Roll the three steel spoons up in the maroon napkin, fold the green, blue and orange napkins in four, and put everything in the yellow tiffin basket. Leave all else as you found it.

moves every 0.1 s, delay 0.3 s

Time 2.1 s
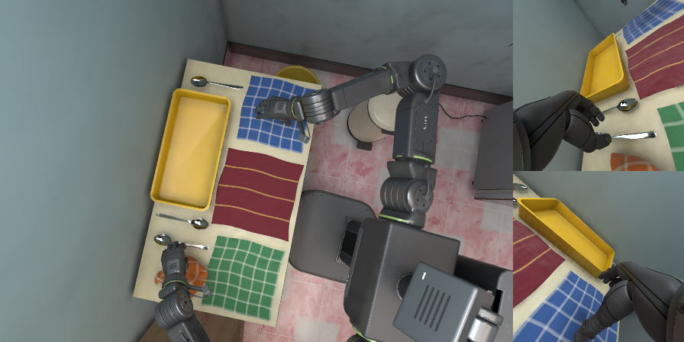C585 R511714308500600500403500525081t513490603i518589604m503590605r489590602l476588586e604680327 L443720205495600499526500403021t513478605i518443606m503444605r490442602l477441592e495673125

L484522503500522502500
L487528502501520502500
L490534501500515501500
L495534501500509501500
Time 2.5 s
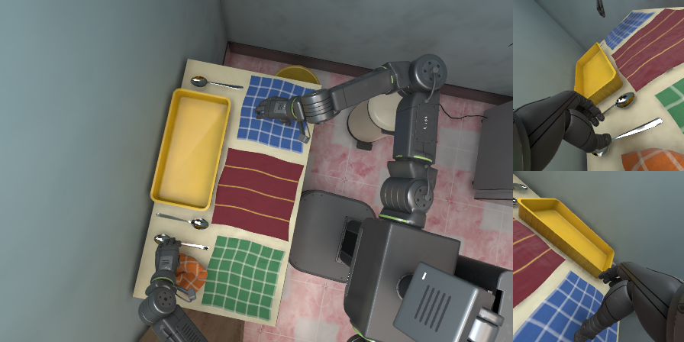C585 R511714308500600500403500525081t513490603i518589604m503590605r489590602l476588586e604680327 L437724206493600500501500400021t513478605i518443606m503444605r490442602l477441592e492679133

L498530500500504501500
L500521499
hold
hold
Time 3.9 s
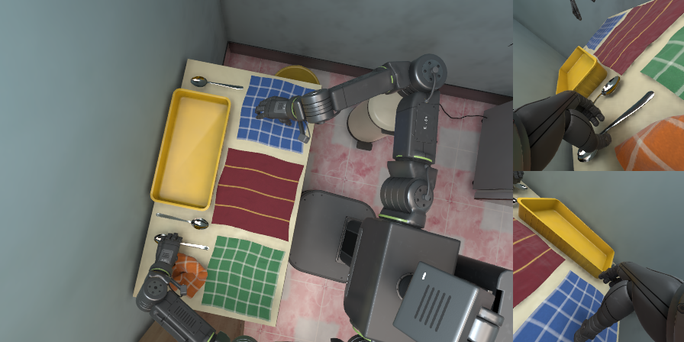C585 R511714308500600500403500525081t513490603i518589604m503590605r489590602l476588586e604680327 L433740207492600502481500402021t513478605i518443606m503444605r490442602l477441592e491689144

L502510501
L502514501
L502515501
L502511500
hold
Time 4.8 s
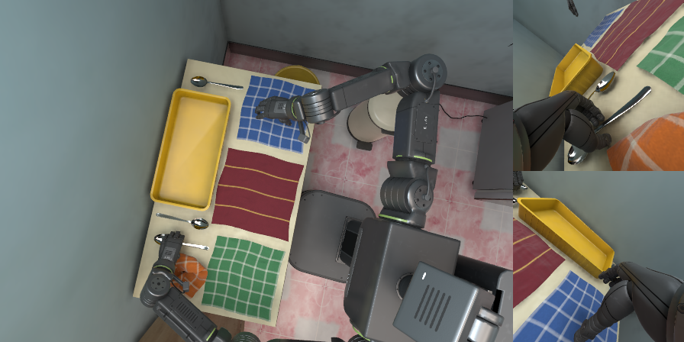C585 R511714308500600500403500525081t513490603i518589604m503590605r489590602l476588586e604680327 L433745208492600502481500402021t513478605i518443606m503444605r490442602l477441592e491692145

Lt500495500i500506500m500505500r500505500l500505500
Lt500495500i500506500m500505500r500505500l500505500
Lt500495500i500506500m500506500r500505500l500505500
Lt500495500i500506500m500506500r500505500l500505500
Lt500495500i500506500m500506500r500505500l500505500
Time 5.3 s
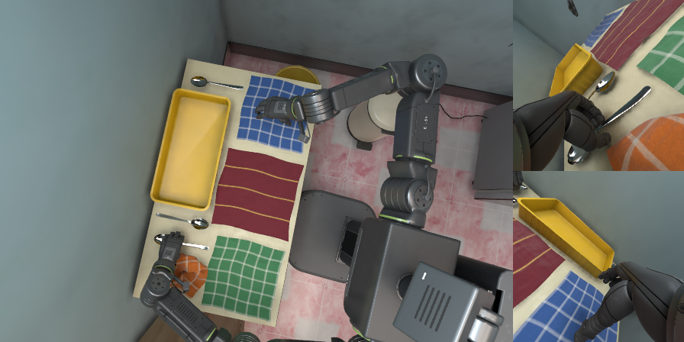C585 R511714308500600500403500525081t513490603i518589604m503590605r489590602l476588586e604680327 L433745208492600502481500402016t513475605i518446606m503446605r490445602l477444592e491692145

Lt500495500i500507500m500506500r500506500l500505500
Lt500498500m500503500r500506500l500506500
Lt500495498i500504498m500500499r500508500l500507500
Lt501489496i499504498m500500499r500506500
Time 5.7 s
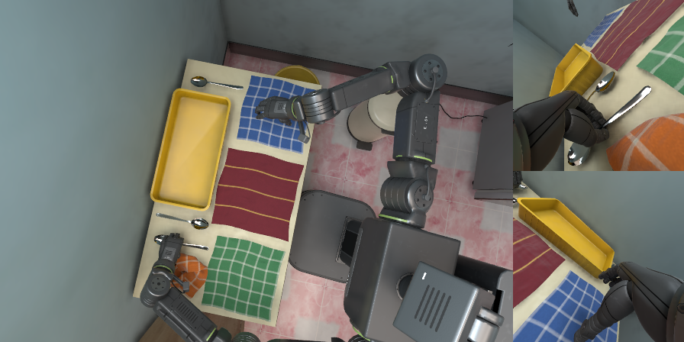C585 R511714308500600500403500525081t513490603i518589604m503590605r489590602l476588586e604680327 L433745208492600502481500402003t513470605i518453606m503454606r490451602l477450592e491692145

Lt501486495i499503498m500501499r500502499
Lt501485495i500504498m500503499r500502499l501503500
Lt501488496r501503499l500502500
Lr501503499
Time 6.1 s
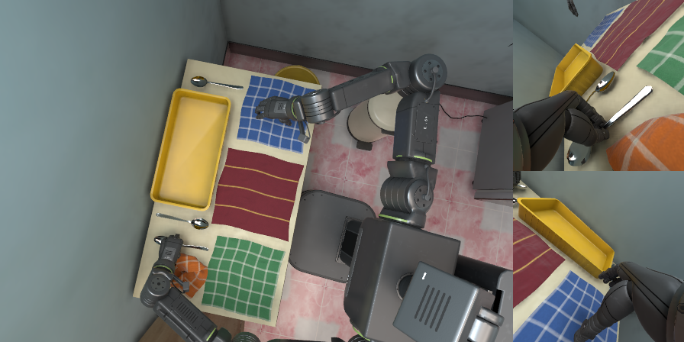C585 R511714308500600500403500525081t513490603i518589604m503590605r489590602l476588586e604680327 L433745208492600502481500402001t513471605i518457606m503456605r489458603l476457592e491692145

Lr501503498
hold
hold
L501495499
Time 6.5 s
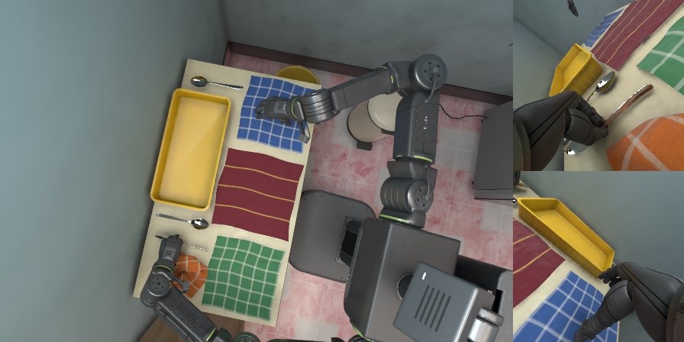C585 R511714308500600500403500525081t513490603i518589604m503590605r489590602l476588586e604680327 L433745208492600502481500402000t512467604i518459605m503459604r489458603l477460592e491692145

L502490499e499493499
L502486499e499490498
L503485499
L502485499
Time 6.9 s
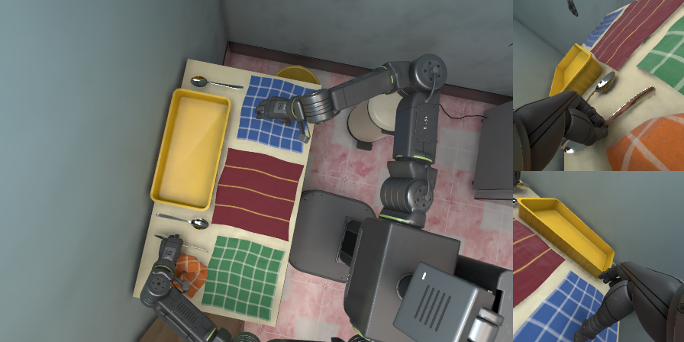C585 R511714308500600500403500525081t513490603i518589604m503590605r489590602l476588586e604680327 L433745208492600502481500402000t512467604i518459605m503459604r489459602l477460592e491692145

L503485499
L502484498
L503485498
L502489498
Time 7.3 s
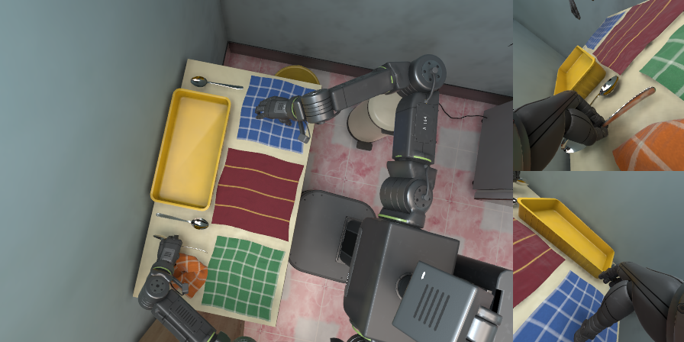C585 R511714308500600500403500525081t513490603i518589604m503590605r489590602l476588586e604681327 L433741208492600502481500402000t512467604i518459605m503459604r489459602l477460592e491689144

hold
hold
Lt503489496r500502499
hold
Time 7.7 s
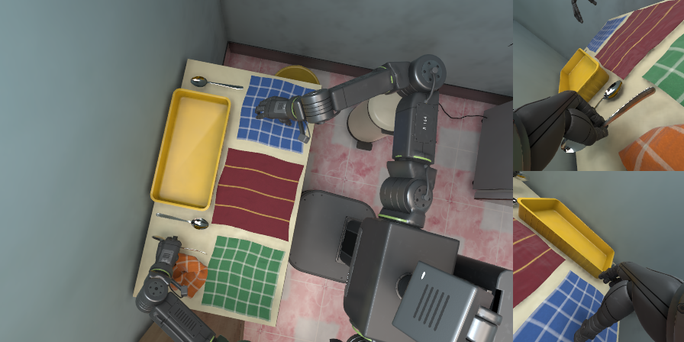C585 R511714308500600500403500525081t513490603i518589604m503590605r489590602l476588586e604681327 L434736208492600502481500402000t512467604i518459605m503459604r489459602l477460592e491687143

hold
L505491499500499500500
L509482498500497500500
L515470498500493500500
L521463499500490500500
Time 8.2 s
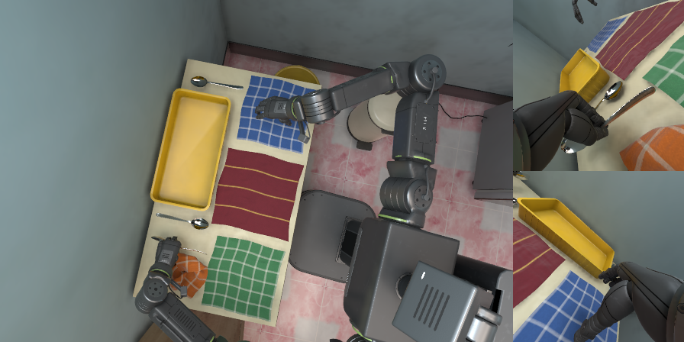C585 R511714308500600500403500525081t513490603i518589604m503590605r489590602l476588586e604681327 L434736208492600502481500402000t513467604i518459605m503459604r489459602l476460592e491686143

L527464503499486501500e505472472
L532470507498484500500
L535479510497482500500
L536486512497482500500
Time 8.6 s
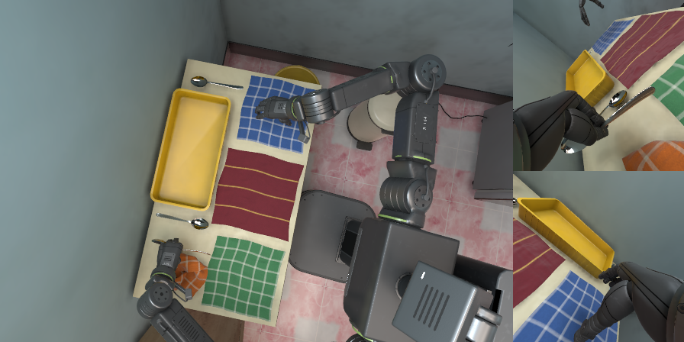C585 R511714308500600500403500525081t513490603i518589604m503590605r489590602l476588586e604681327 L438727208491600500488499401000t513467604i518459605m503459604r489459602l476460592e491682136

L535491512497481500500
L535493513497481500500
L534495513497481500500e505473502
L534496514497481499500
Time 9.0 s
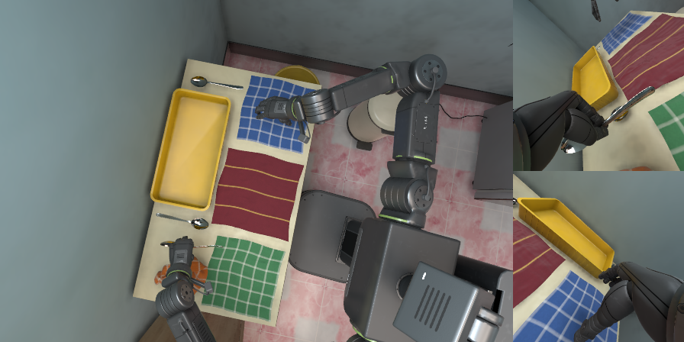C585 R511714308500600500403500525081t513490603i518589604m503590605r489590602l476588586e604680327 L449720211491599495508496400000t513467604i518459605m503459604r489459602l476460592e494673129

L534497514497481499500
L534498514497481499500
L534499515497481499500
L534499515497481499500
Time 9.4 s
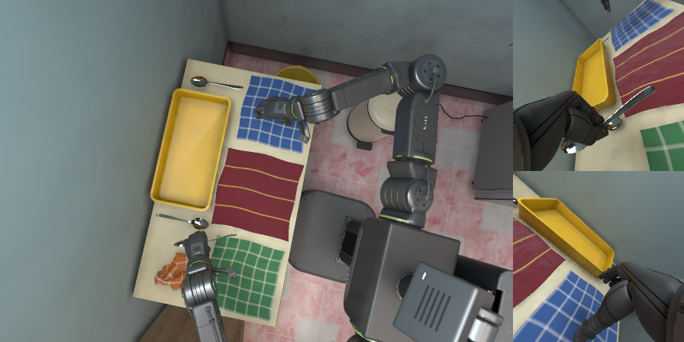C585 R511714308500600500403500525081t513490603i518589604m503590605r489590602l476588586e604680327 L460719215492599490529492405000t513467604i518459605m503459604r489459602l476460592e496664128

L533500515496481498500e503479525
L533500515496481498500
L532501515496481498500
L533501515497481498500
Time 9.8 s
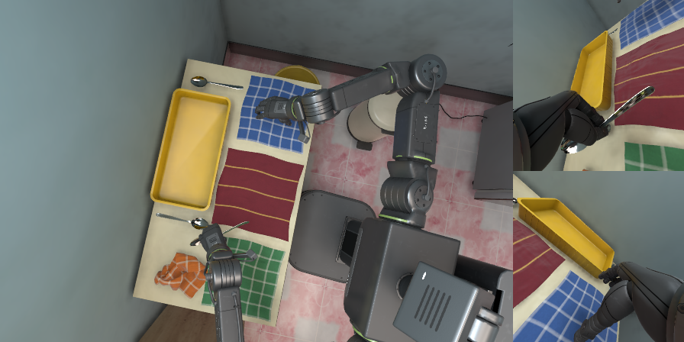C585 R511714308500600500403500525081t513490603i518589604m503590605r489590602l476588586e604680327 L471718220496599485548489413000t513467604i518459605m503459604r489459602l476460592e496657133

L532502515497481498500
L532502515497481497500
L531503516496481497500
L531504517496481497500t502489497m500501500r501503499
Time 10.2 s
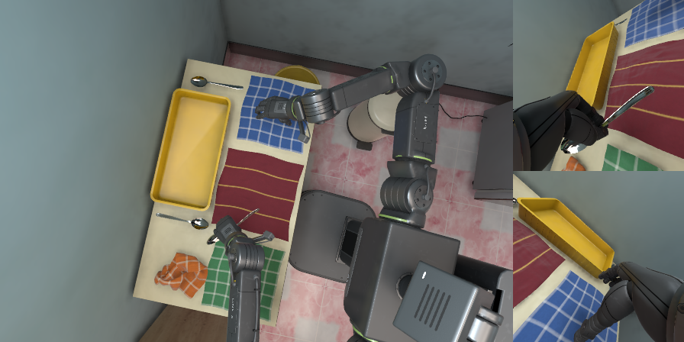C585 R511714308500600500403500525081t513490603i518589604m503590605r489590602l476588586e604680327 L481719226502598480565484426000t513467604i518459605m503459604r489459602l476460592e498651142

L531505518497481497500
L530506518497481497500e508495539
L529508519497482496500e509497540
L528510520497482496500t501488496i499505498m500501500e512496541
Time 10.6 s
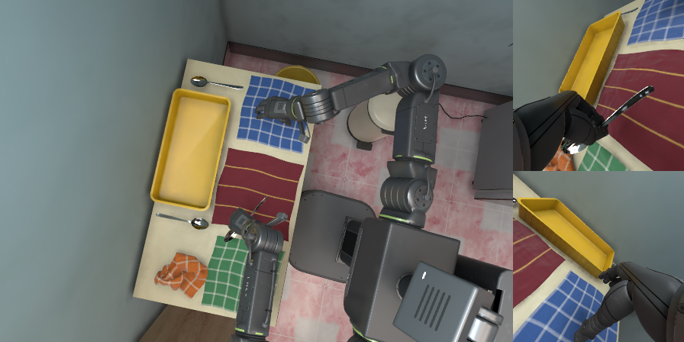C585 R511714308500600500403500525081t513490603i518589604m503590605r489590602l476588586e604680327 L492720231510597477579478443000t513467604i518458605m503459604r489459602l476460592e499648154

L526513521497482495500e511501541
L526516521497482495500e507512539
L525521521498482495500e499529535
L523527520498483495500e494541530
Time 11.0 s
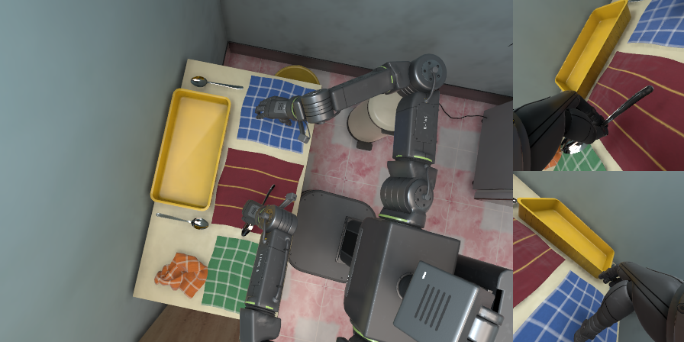C585 R511714308500600500403500525081t513490603i518589604m503590605r489590602l476588586e604680327 L501723238519596477588473461000t513466605i518458605m503460604r490459603l476461592e502647166

L517531515499487496500e492545523
L511533509e492542516
L506529503e493534508
L503523500500499500500e495525505
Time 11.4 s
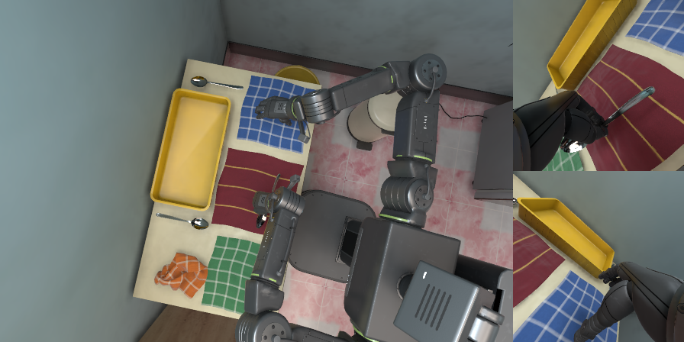C585 R511714308500600500403500525081t513490603i518589604m503590605r489590602l476588586e604680327 L509730245529593479592467480000t513466605i518458605m503460604r490459603l476461592e502653178

L502514499e497517503
L501506499e499508502
hold
hold
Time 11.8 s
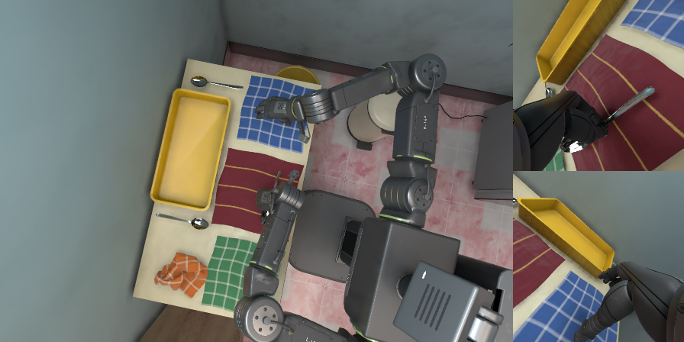C585 R511714308500600500403500525081t513490603i518589604m503590605r489590602l476588586e604680327 L511739247531593480593466485000t513466605i518458605m503460604r490459603l476461592e500665182

hold
L501502498500499501500
L501506498500498501500
L502509498501497502500
L502509499501497501500
L502506499t503488496r501504498l499500500
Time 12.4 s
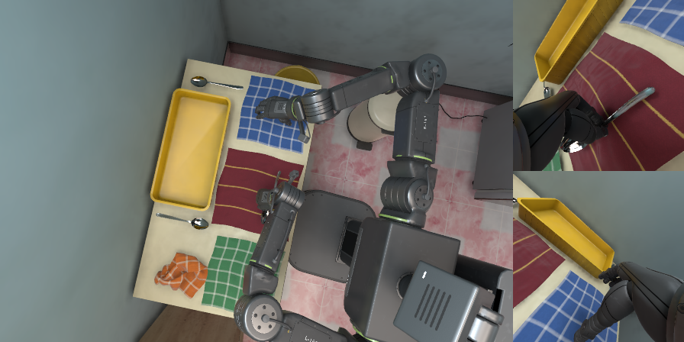C585 R511714308500600500403500525081t513490603i518589604m503590605r489590602l476588586e604680327 L511740247531593480593466485000t513466605i518458605m503460604r490459603l476461592e500667182

hold
hold
hold
Lt502491497i500503499r500502499
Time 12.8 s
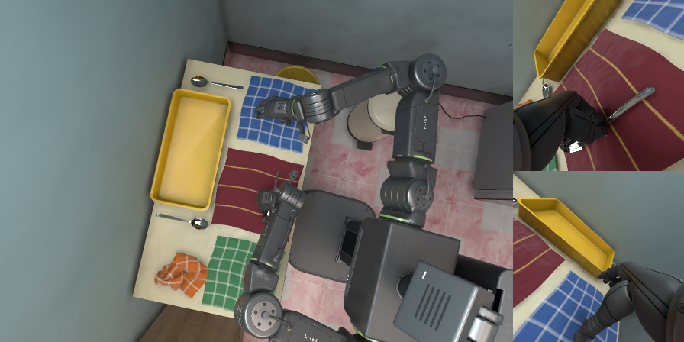C585 R511714308500600500403500525081t513490603i518589604m503590605r489590602l476588586e604680327 L512744247530593481594467487000t513466605i518459605m503460604r490459603l476461592e500668183

Lt501497499i500501500r500501500
Lt500501500i500499500m500499500r500499500l500499500
Lt500502500m500498500r500499500l500498500
Lt500502500i500499500m500497500r500498500l500498500
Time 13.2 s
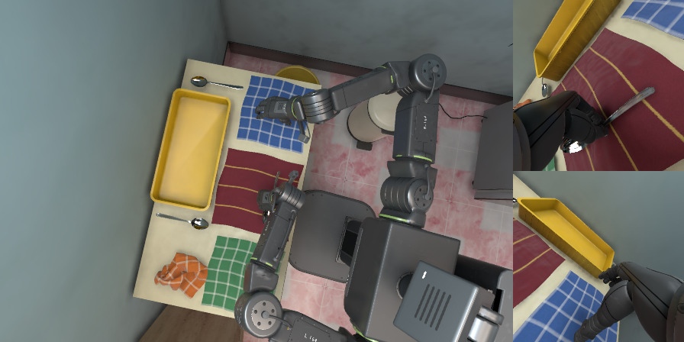C585 R511714308500600500403500525081t513490603i518589604m503590605r489590602l476588586e604680327 L512744247530593482594467488000t513466605i518458605m503460604r490459602l476460592e500668183

Lt500503500i500498500m500497500r500497500l500497500
Lt500505500i500493500m500493500r501495499l500493500
Lt500510500i500488500m500488501r500487500l500486501
Lt500510500i500487500m500488501r500490500l500485500
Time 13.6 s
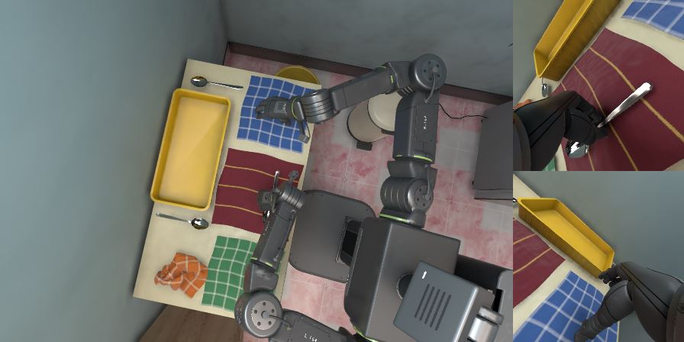C585 R511714308500600500403500525081t513490603i518589604m503590605r489590602l476588586e604680327 L512744247530593481594467488000t513468605i518457606m503458604r490458603l476459592e500668183

Lt500507500m500491501r500492500
Lt500502500i500496500r500495500l501494499
hold
hold
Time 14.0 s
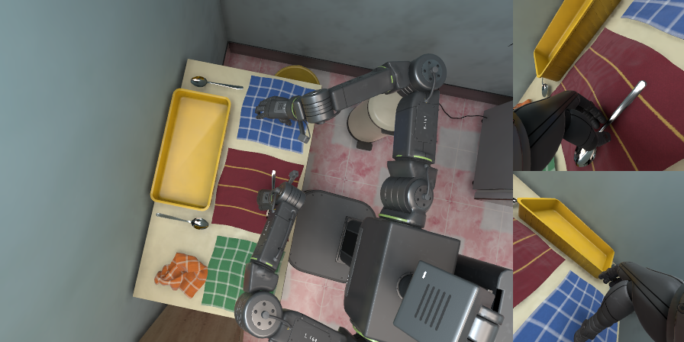C585 R511714308500600500403500525081t513490603i518589604m503590605r489590602l476588586e604680327 L512744247530593481594467488018t513477605i518446606m503447605r490447603l476446592e500668183

hold
L500492499500500502500
L499484499500499503500e504486501
L496472498501499505500e506474499
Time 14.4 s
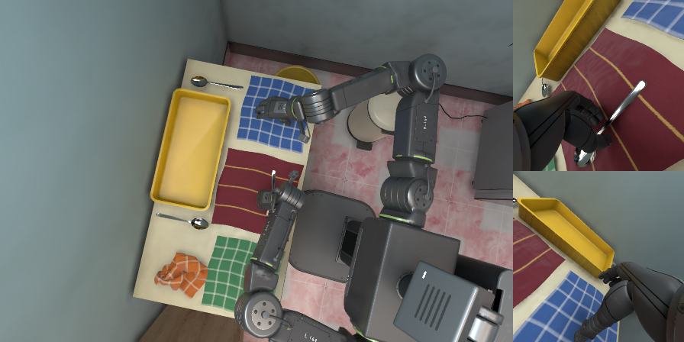C585 R511714308500600500403500525081t513490603i518589604m503590605r489590602l476588586e604680327 L512744247530593481594467488024t513479605i518442606m503442605r490442603l477440591e500668183

L492465496502498507500e508467496
L485464492503496509500e506466490
L478466488503494510500e505469486
L472471484504492511500e502474481
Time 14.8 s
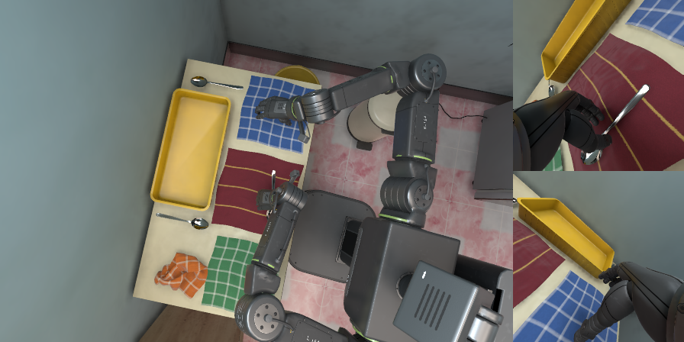C585 R511714308500600500403500525081t513490603i518589604m503590605r489590602l476588586e604680327 L511738247527595482595471488024t513479605i518442606m503442605r490442603l477440591e501665183

L470474482504491511500e503475481
L468477481504490511500e507472483
L468479481504490511500e513467487
L470481482503491511500e516466491
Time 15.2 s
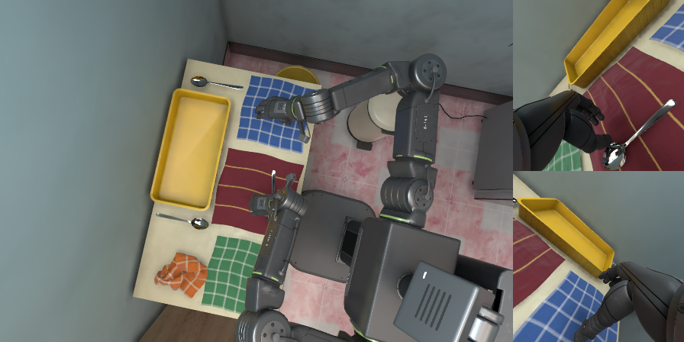C585 R511714308500600500403500525081t513490603i518589604m503590605r489590602l476588586e604680327 L503728243517598487598482494024t513479605i518442606m503442605r490442603l477440591e502654179

L474483484503492510500e517470494
L479486487502494508500e514477497
L484490490502495506500e511484499
L490494493e507490500
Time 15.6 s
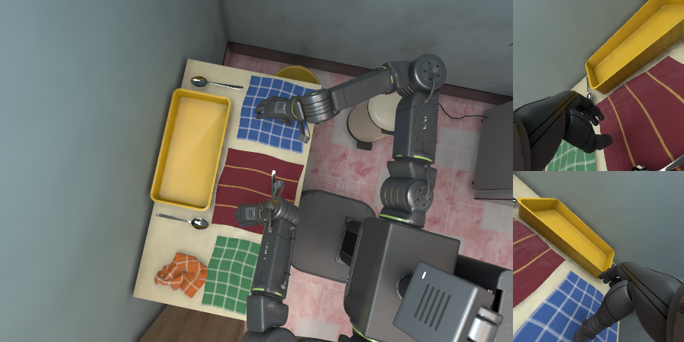C585 R511714308500600500403500525081t513490603i518589604m503590605r489590602l476588586e604680327 L492722238506600493600494504024t513479605i518442606m503442605r490442603l477440591e505644173

hold
hold
L501499499
hold
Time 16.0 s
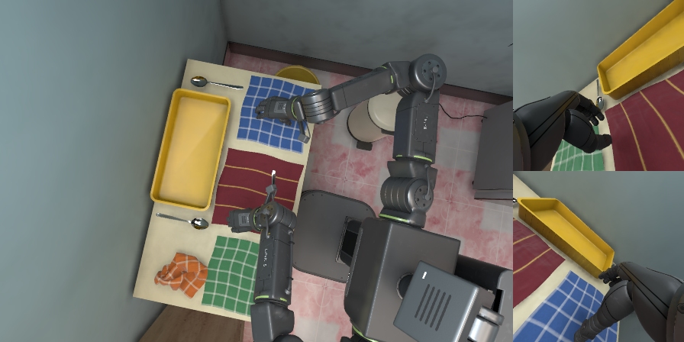C585 R511714308500600500403500525081t513490603i518589604m503590605r489590602l476588586e604680327 L487719235501600495600500509024t513479605i518442606m503442605r490442603l477440591e509638172

hold
B502497500
B510488500
B520475500
B528463500
B533456500
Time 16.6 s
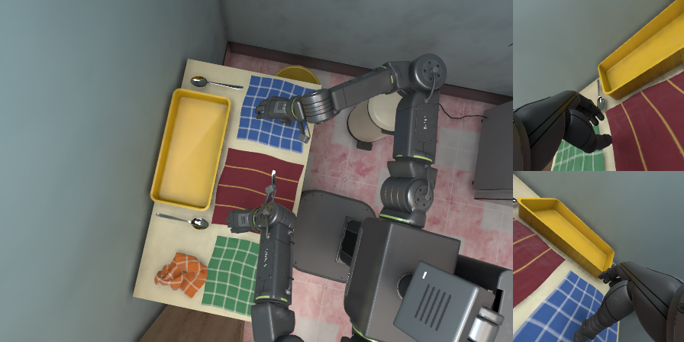C585 R511714308500600500403500525081t513490603i518589604m503590605r489590602l476588586e604680327 L487718235500600495600500509024t513479605i518442606m503442605r490442603l477440591e510637173

B535455500
B532459500
B525468500
B515480500
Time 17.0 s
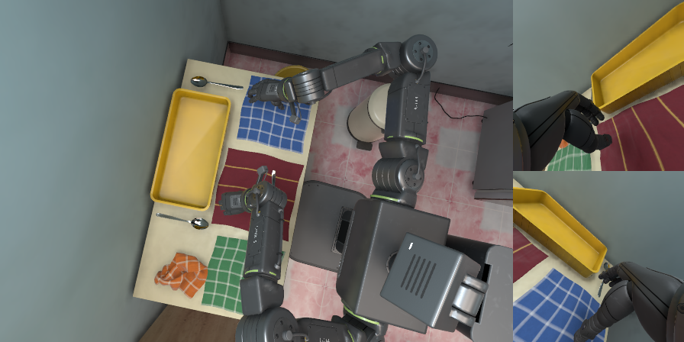C585 R505714320500600500403500525081t513490603i518589604m503590605r489590602l476588586e597680343 L481718247500600495600500509024t513479605i518442606m503442605r490442603l477440591e503637188

hold
hold
hold
hold
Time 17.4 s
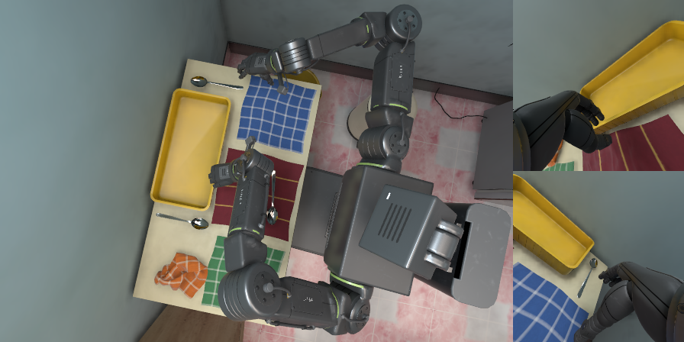C585 R497714340500600499403500525081t513490603i518589604m503590605r489590602l476588586e591680359 L473719267501600495600500509024t513479605i518442606m503442605r490442603l477440591e496637204

hold
hold
hold
hold
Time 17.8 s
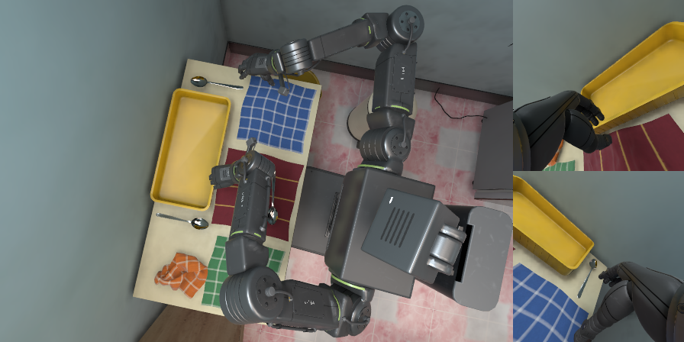C585 R498713339500600500403500525081t513490603i518589604m503590605r489590602l476588586e591680359 L474718266500600495600500509024t513479605i518442606m503442605r490442603l477440591e496637204

hold
hold
R497499500500503500500t500501501i500499501m500498500r500498500l500499501 L498499496500504500500t500499500i500501500m500501500r500501500l500501500
R494499501500507500500t500507501i500493501m500493500r500493500l500495503 L495499493501508501500
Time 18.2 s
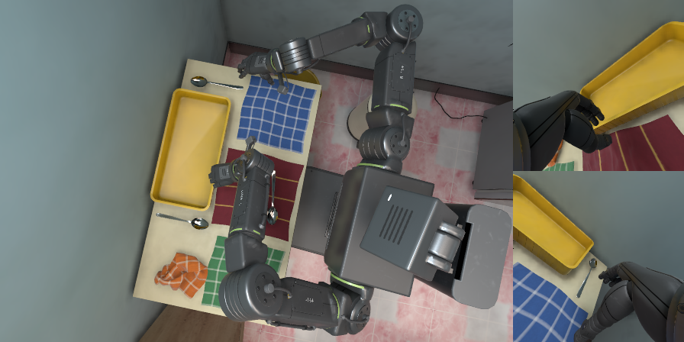C585 R497714340500600500403500525081t513490603i518589604m503590605r489590602l476588586e591680359 L474718267500600495600500509024t513479605i518442606m503442605r490442603l477440591e496637204

R489499502500512500500t500511501i500488501m500488500r500488500l500491504 L491498488501514502500
R486499502499515500500t500514501i500490500m500488500r500488500l501491504 L488498485501518502500
R483499503499517501500t500512500m500488500r500488500l501492503 L487497483501521502500e488503463
R483499503499518501500t500512500i500493499m500488500r500488500l500491502 L487497482502522502500e485509458
